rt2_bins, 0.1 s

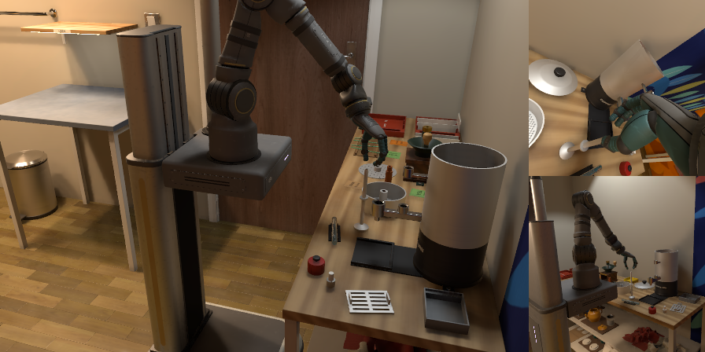R 423 44 203, -2 -7 -100, 78 -62 3, 26, tips 13 20 104, 20 59 105, 6 59 105. Base. Camera 500 -1077 661, -28 86 -42, 95 31 -1

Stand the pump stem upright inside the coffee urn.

0 127 126 127 131 127 125 174 128 128 128 128 128 128 128 128 128 128 128 128
